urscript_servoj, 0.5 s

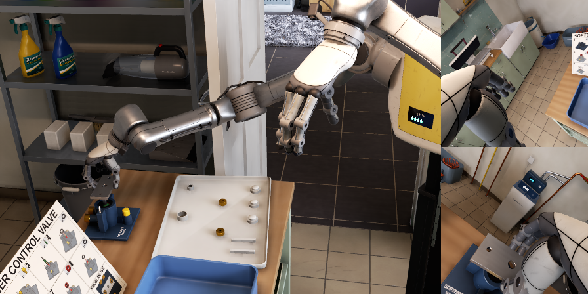R joints 19 57 -5 66 30 -64 48, 592 -778 148, 0 1 -100, 59 -81 -1, 46, tips 13 18 134, 25 79 135, 7 80 135, -11 47 60. L joints 99 37 -50 98 70 -107 75, 653 5 626, 0 0 -100, -100 0 0, 104, tips 9 10 133, 25 -112 135, 7 -113 135, -11 -113 131. Torso joints 858. Base. Camera 1355 527 1096, -60 -63 -50, -70 71 -5
servoj([0.3334, 0.9912, -0.0849, 1.1547, 0.5181, -1.1237, 0.8366]) # right
rq_move(143) # right
set_thumb([0.013, 0.018, 0.134]) # right
set_index([0.025, 0.079, 0.135]) # right
set_middle([0.007, 0.080, 0.135]) # right
set_ring([-0.011, 0.047, 0.060]) # right
servoj([1.7315, 0.6376, -0.8773, 1.7127, 1.2165, -1.8761, 1.3088]) # left
rq_move(0) # left
set_thumb([0.009, 0.010, 0.133]) # left
set_index([0.025, -0.112, 0.135]) # left
set_middle([0.007, -0.113, 0.135]) # left
set_ring([-0.011, -0.113, 0.131]) # left
set_torso([0.858])
set_base([0.000, 0.000, 0.0000])

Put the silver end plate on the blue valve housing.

servoj([0.3533, 0.9801, -0.1008, 1.0976, 0.5031, -1.0785, 0.8260]) # right
rq_move(179) # right
set_thumb([0.017, 0.056, 0.123]) # right
set_index([0.023, 0.060, 0.131]) # right
set_middle([0.006, 0.060, 0.128]) # right
set_ring([-0.011, 0.046, 0.060]) # right
servoj([1.7316, 0.6377, -0.8769, 1.7121, 1.2176, -1.8764, 1.3085]) # left
set_base([0.000, 0.000, 0.0003])
